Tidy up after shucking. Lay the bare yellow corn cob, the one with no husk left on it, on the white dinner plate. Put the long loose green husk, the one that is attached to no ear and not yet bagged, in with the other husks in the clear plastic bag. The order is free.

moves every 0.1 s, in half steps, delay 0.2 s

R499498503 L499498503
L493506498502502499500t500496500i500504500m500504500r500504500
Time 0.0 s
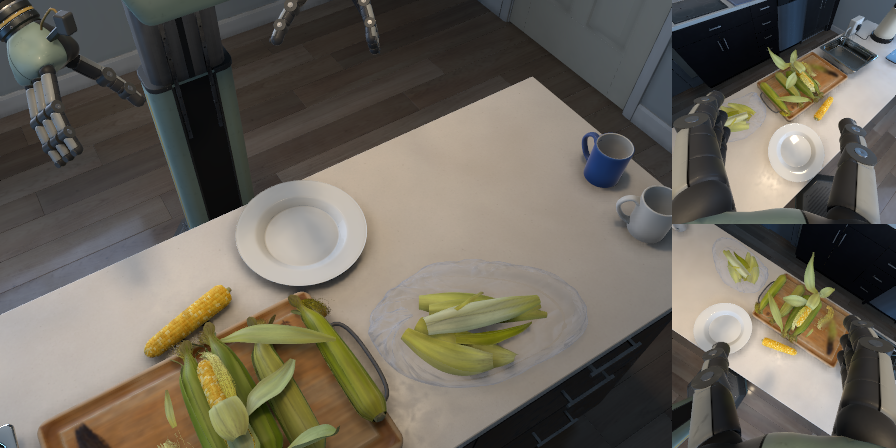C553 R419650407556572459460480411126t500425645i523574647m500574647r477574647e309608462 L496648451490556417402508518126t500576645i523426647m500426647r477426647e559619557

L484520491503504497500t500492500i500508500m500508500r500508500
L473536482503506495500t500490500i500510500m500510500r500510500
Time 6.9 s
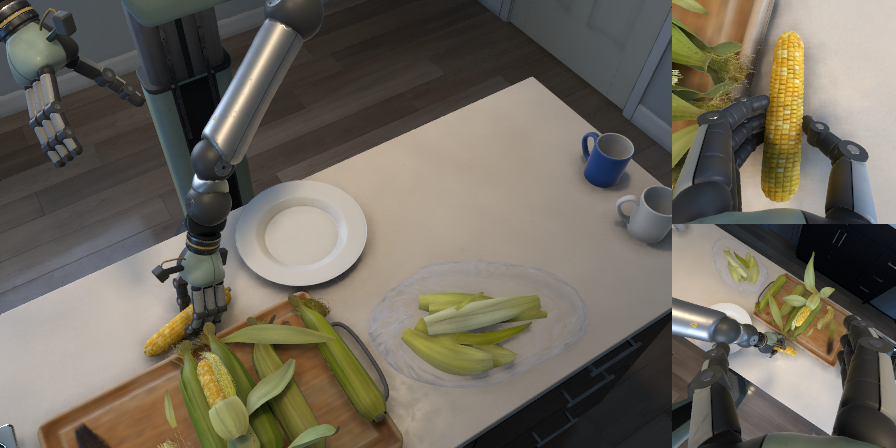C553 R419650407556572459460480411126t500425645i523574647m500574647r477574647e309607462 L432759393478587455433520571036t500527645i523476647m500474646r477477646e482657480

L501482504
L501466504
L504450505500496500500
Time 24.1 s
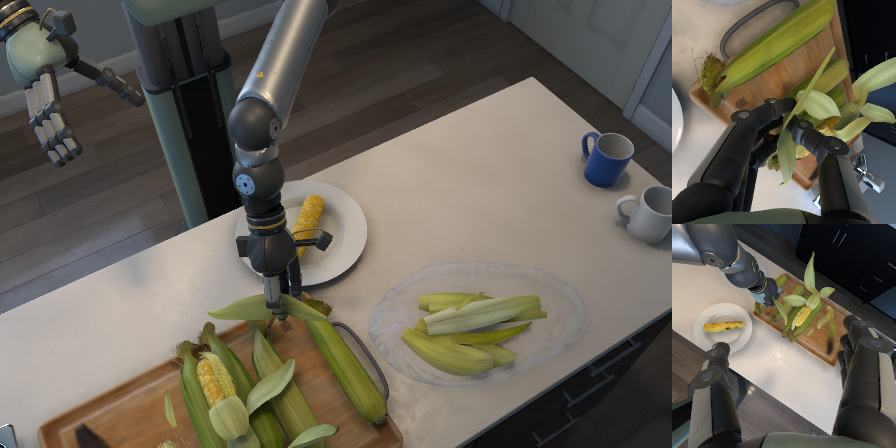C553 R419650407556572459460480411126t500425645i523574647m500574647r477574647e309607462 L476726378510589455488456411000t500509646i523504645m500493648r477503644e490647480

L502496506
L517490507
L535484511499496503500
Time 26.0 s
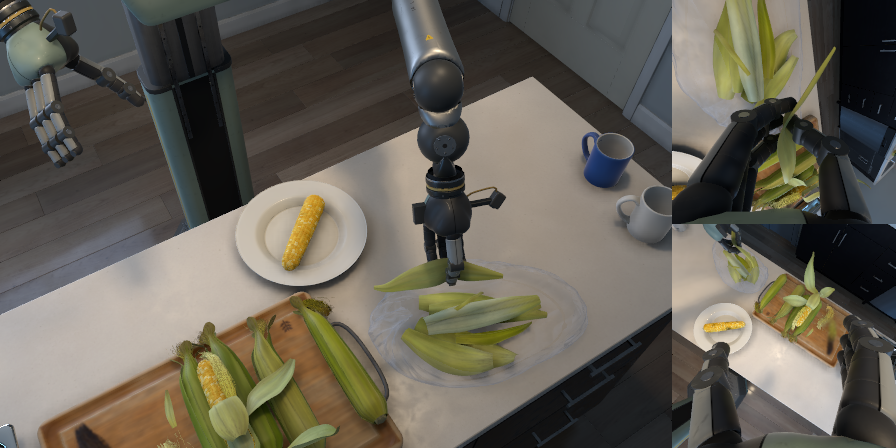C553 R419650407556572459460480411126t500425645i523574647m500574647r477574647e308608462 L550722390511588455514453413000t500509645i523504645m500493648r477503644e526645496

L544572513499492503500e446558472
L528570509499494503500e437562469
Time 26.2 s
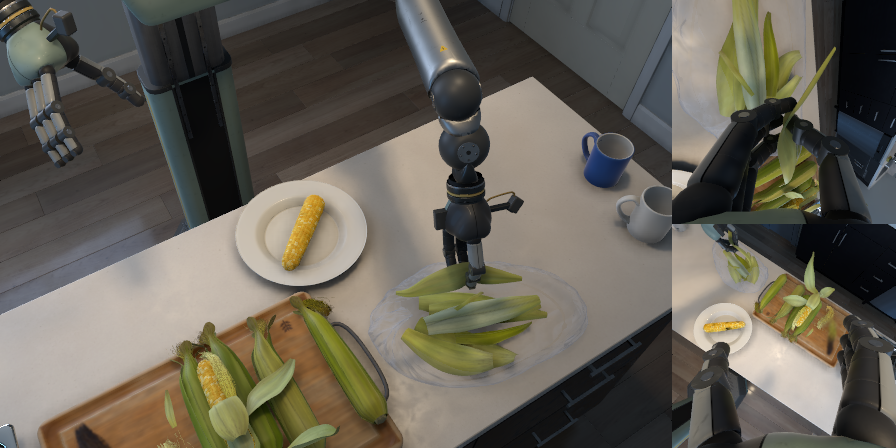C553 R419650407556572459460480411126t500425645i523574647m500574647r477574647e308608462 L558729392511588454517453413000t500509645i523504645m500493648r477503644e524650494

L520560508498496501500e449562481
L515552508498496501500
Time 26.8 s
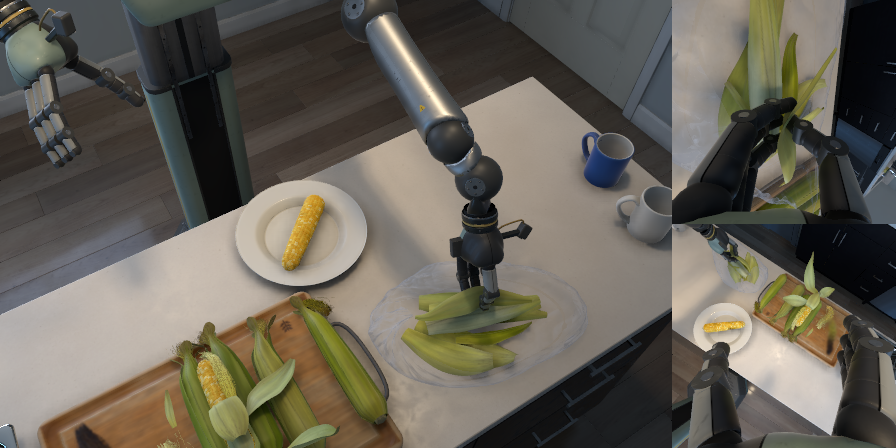C553 R419650407556572459460480411126t500425645i523574647m500574647r477574647e308608462 L564748393511588455522453414000t500509645i523505645m500492648r477503644e514667491

hold
L498496507
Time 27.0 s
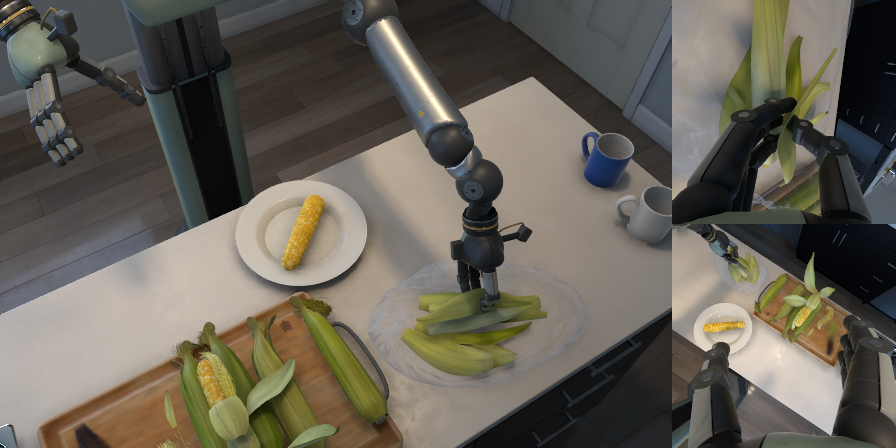C553 R419650407556572459460480411126t500425645i523574647m500574647r477574647e308608462 L565749393511588455522453414000t500509645i523505645m500492648r477503644e514668492

hold
L501494508t500489495i500498500m500508497r500498500
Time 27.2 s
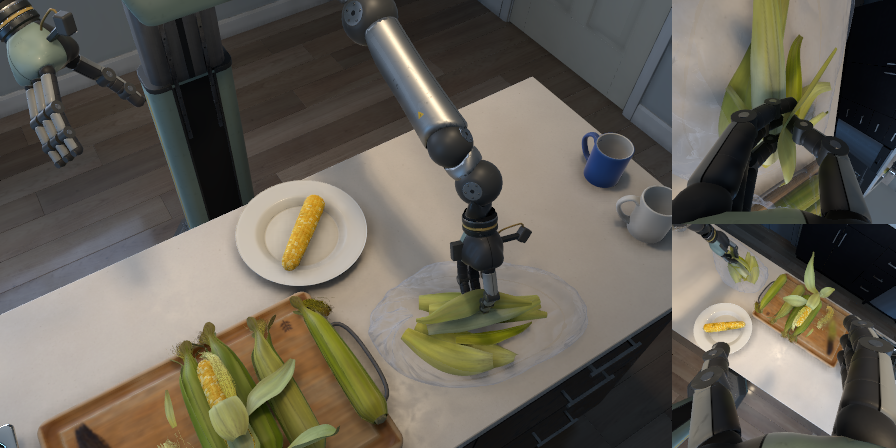C553 R419650407556572459460480411126t500425645i523574647m500574647r477574647e308608462 L564749392512588454522453415000t500509645i523505645m500492648r477503644e514668492

L501492508t500506499i500482503m500492500r500482503
L501488508t500525500i500465503m500475500r500464503
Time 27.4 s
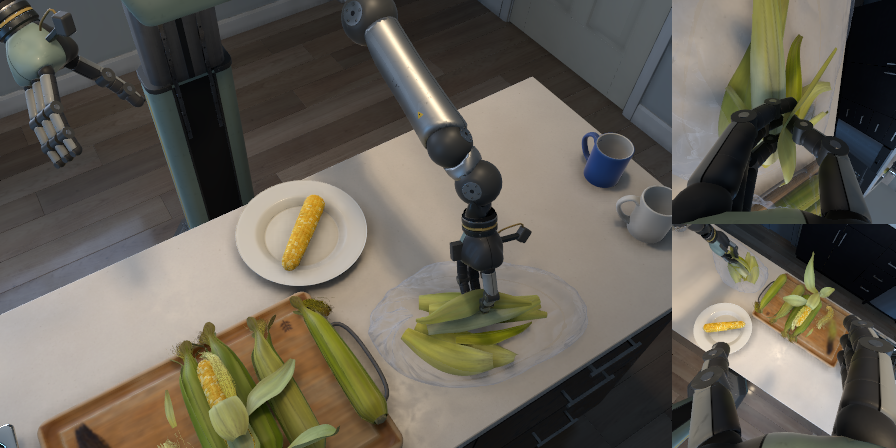C553 R419650407556572459460480411126t500425645i523574647m500574647r477574647e308608462 L565749392512588454522453415000t500509645i523504645m500492648r477503645e514668492

L498488507t500531500i500462502m500470499r500461502
L498486507t500528500m500475499r500472500
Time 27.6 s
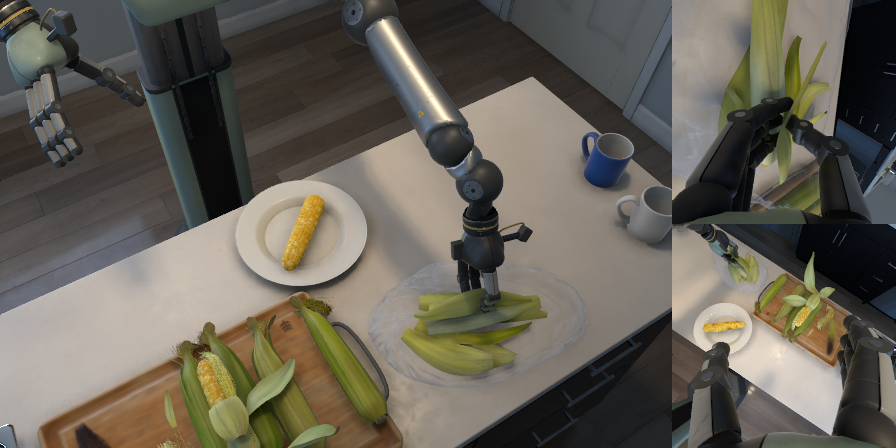C553 R419650407556572459460480411126t500425645i523574647m500574647r477574647e308608462 L565748393512588454522453415009t500513645i523491647m500486648r477490647e514667492

L496488508i500483499r500485499
L499486509i500492499m500494499
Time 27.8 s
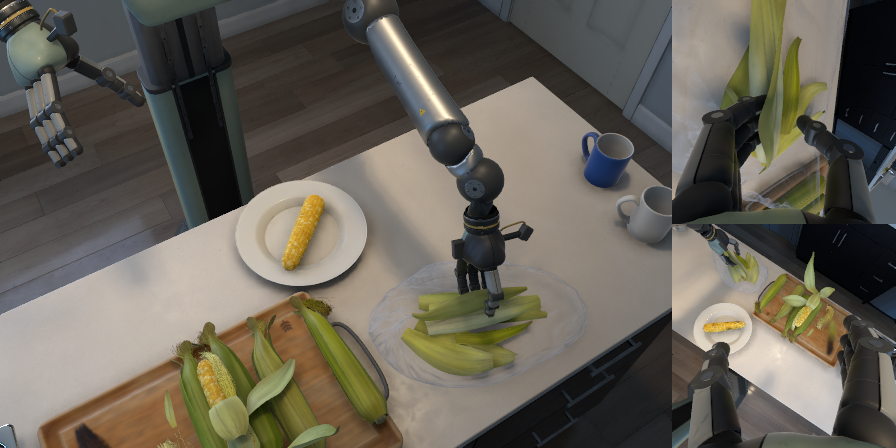C553 R419650407556572459460480411126t500425645i523574647m500574647r477574647e308608462 L565747392512588454522453415048t500533646i523469648m500467647r477467648e515666492

L499488509
L500486513
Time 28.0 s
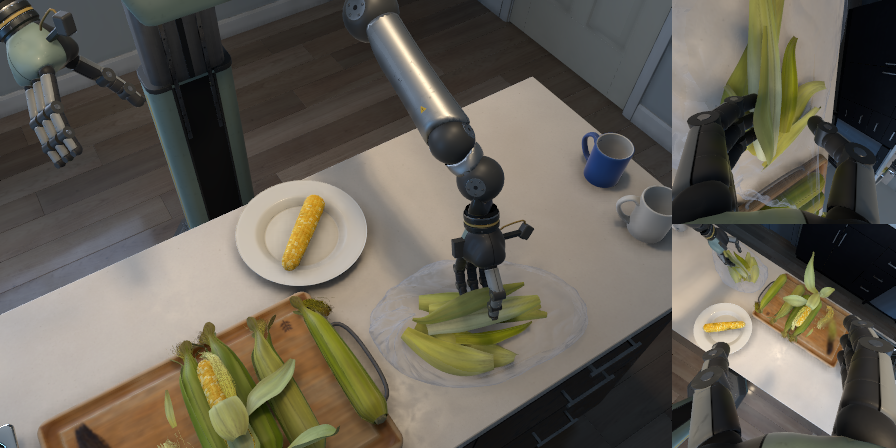C553 R419650407556572459460480411126t500425645i523574647m500574647r477574647e308608462 L565746392511588454522453415060t500539645i523463647m500462647r477462647e515665491

L498482520e535462509
L496470527500498500500e564442527
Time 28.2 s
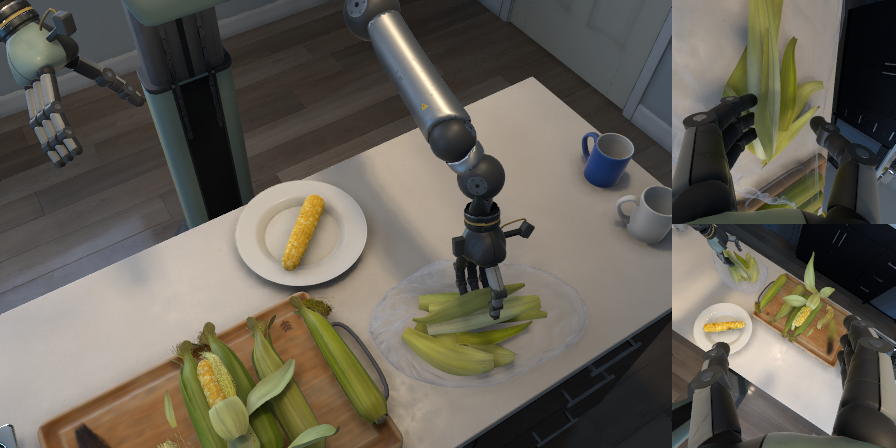C553 R419650407556572459460480411126t500425645i523574647m500574647r477574647e308608462 L565745393511588454522453415062t500541645i523461647m500461647r477461647e516663491

L491454535e582436542
L487438544
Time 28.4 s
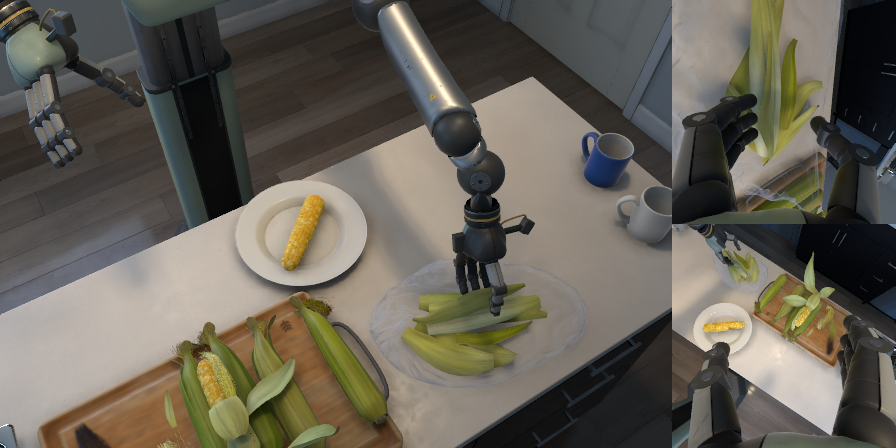C553 R419650407556572459460480410126t500425645i523574647m500574647r477574647e308608462 L564741395512588454522453415062t500541645i523461647m500461646r477461647e523657495

L484428552501496502500
L478424554501492502500
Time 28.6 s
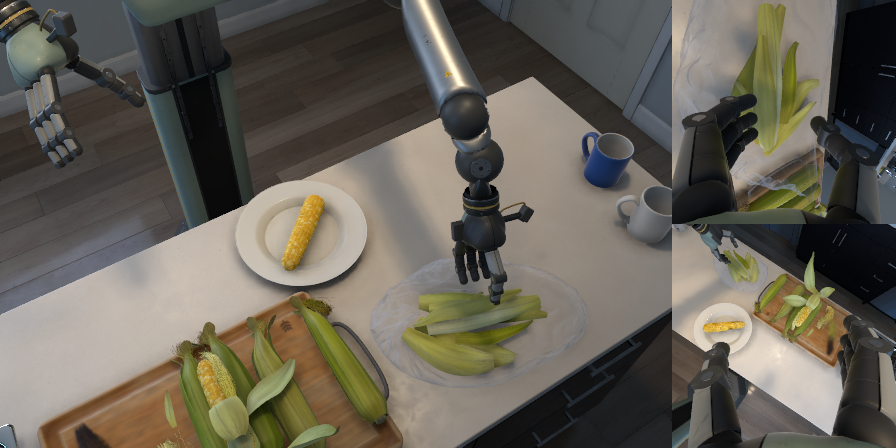C553 R419650407556572459460480410126t500425645i523574647m500574647r477574647e308608462 L564736399513588454522452415062t500541645i523461647m500461646r477461647e534649502

L472424554503490501500
L465424554503486501500
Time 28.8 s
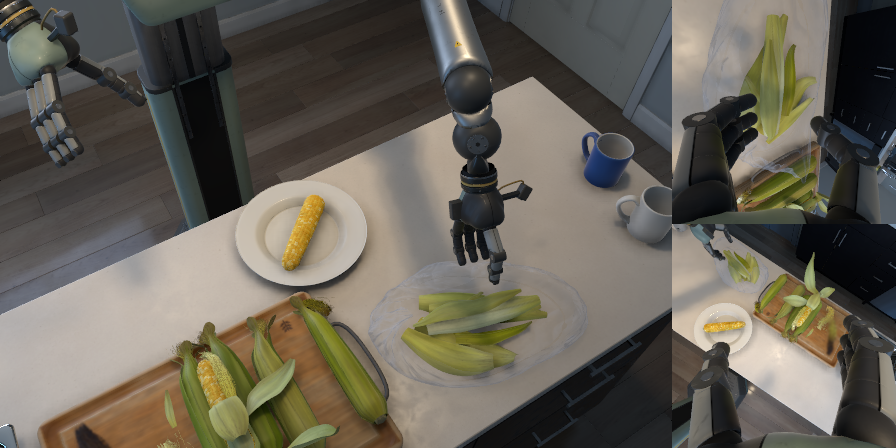C553 R419650407556572459460480410126t500425645i523574647m500574647r477574647e308608462 L562727404514588454525452416062t500541645i523461647m500461646r477461647e541642509

L462424555501484502500
L463432553501484502500
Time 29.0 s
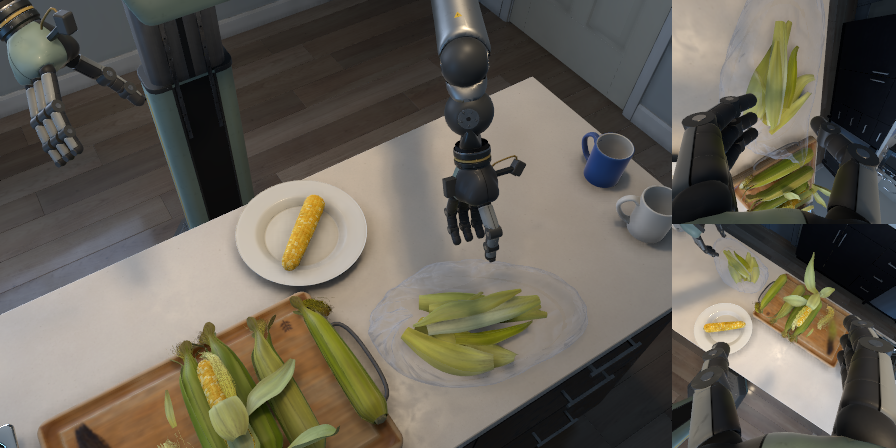C553 R419650407556572459460480410126t500425645i523574647m500574647r477574647e308608462 L558718410516588455529452417062t500541645i523461647m500461646r477461647e546636515

L467440547503486501500
L471452539503488503500
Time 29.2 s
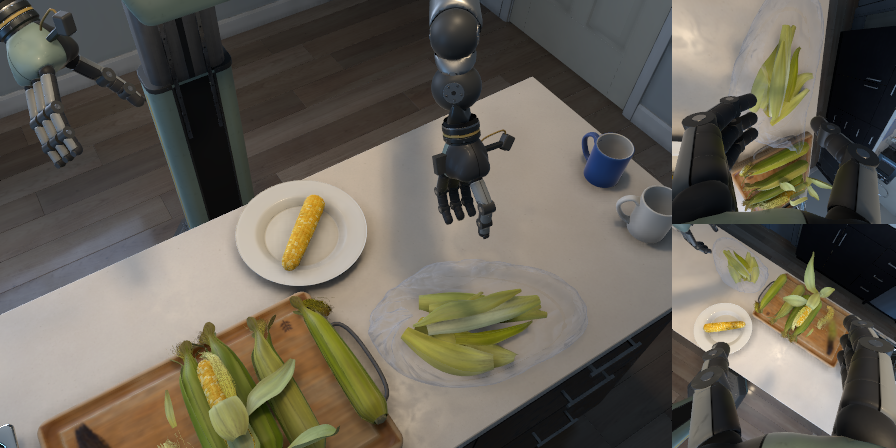C553 R419650407556572459460480410126t500425645i523574647m500574647r477574647e308608462 L555710415519587456534452419062t500541645i523461647m500461646r477461647e548631520

L479464530503490501500
L486476520
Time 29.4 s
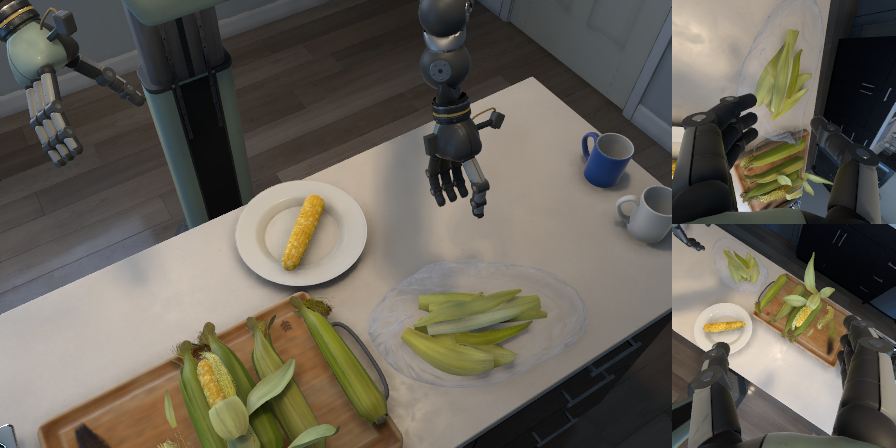C553 R419650407556572459460480410126t500425645i523574647m500574647r477574647e308608462 L552704420521588457538452421062t500541645i523461647m500461646r477461647e549628523

L492488509501498502500
hold
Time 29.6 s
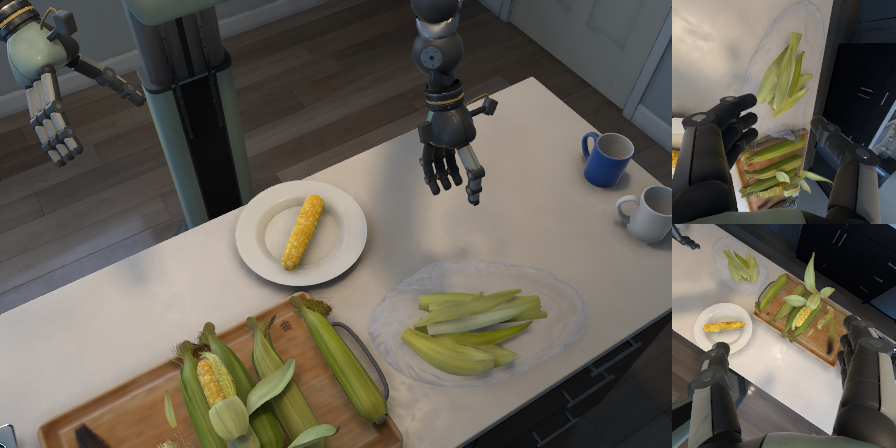C553 R419650407556572459460480410126t500425645i523574647m500574647r477574647e309608462 L550701422522588458540452422062t500541645i523461647m500461646r477461647e550626524

hold
hold
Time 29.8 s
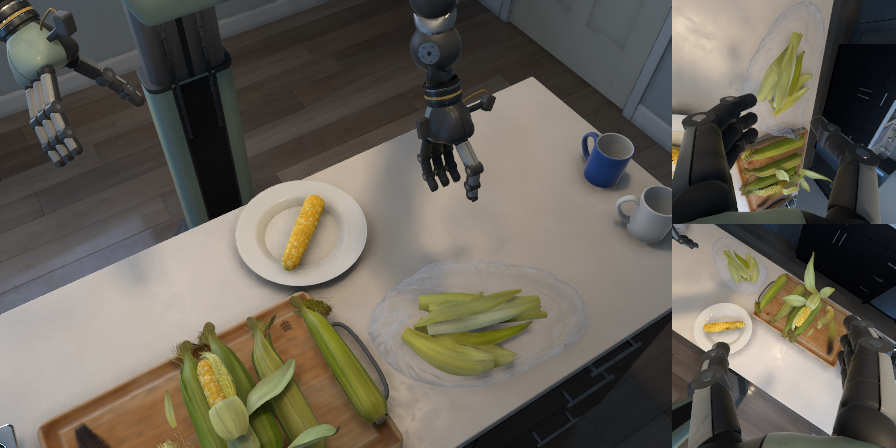C553 R419650407556572459460480411126t500425645i523574647m500574647r477574647e309608462 L550701422521588458540453422062t500541645i523461647m500461646r477461647e550626524

L499500504
hold
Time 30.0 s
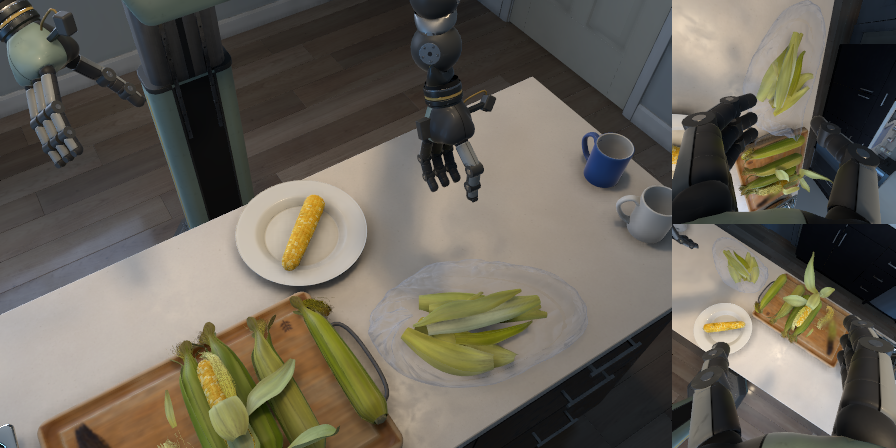C553 R419650407556572459460480411126t500425645i523574647m500574647r477574647e308608462 L550701422521588458540453422062t500541645i523461647m500461646r477461647e550626524

hold
hold
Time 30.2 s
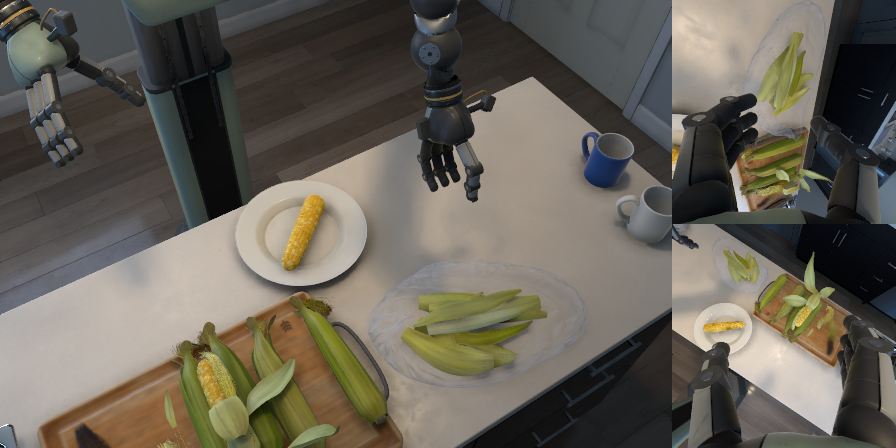C553 R419650407556572459460480411126t500425645i523574647m500574647r477574647e308608462 L550702422521588458540453422062t500541645i523461647m500461646r477461647e550626524

hold
hold
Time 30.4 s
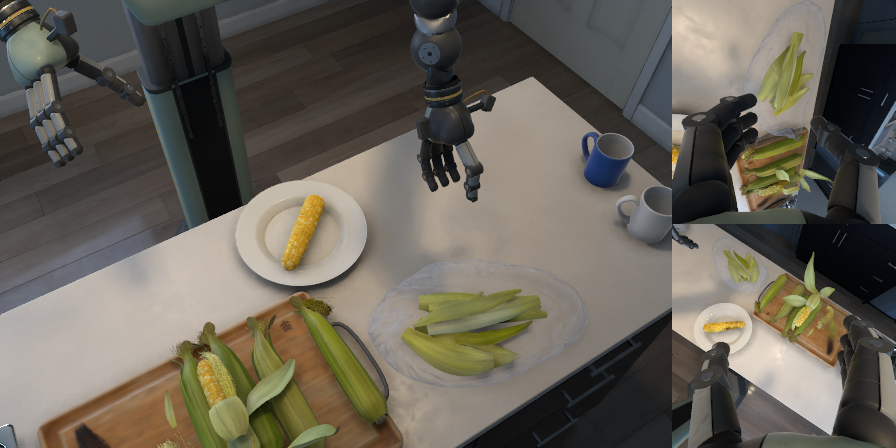C553 R419650407556572459460480411126t500425645i523574647m500574647r477574647e308608462 L550702422521588458540453422062t500541645i523461647m500461646r477461647e550626524

hold
hold
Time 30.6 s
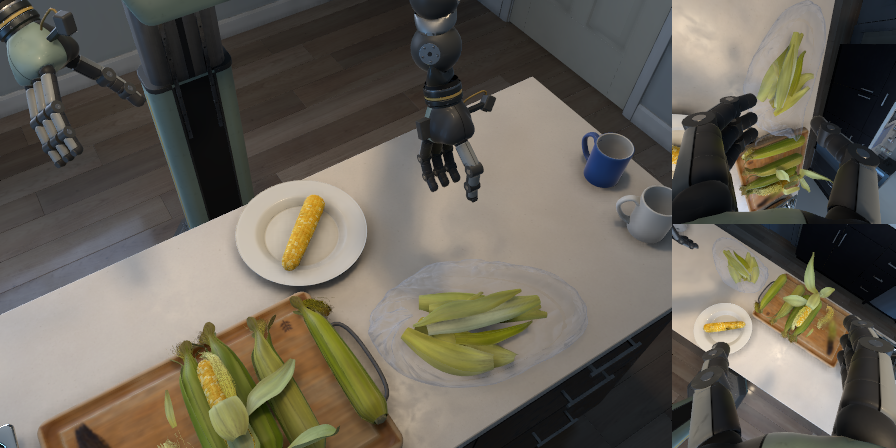C553 R419650407556572459460480411126t500425645i523574647m500574647r477574647e308608462 L550702422521588458540453422062t500541645i523461647m500461646r477461647e550626524

done
